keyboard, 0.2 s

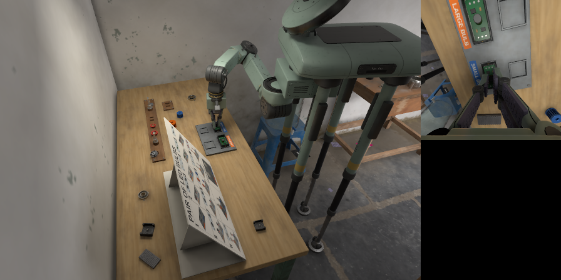R 7 733 971, 0 100 0, -100 0 -5, 8. Base. Camera 1657, -2 65 76, 100 3 0

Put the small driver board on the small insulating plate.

> z16
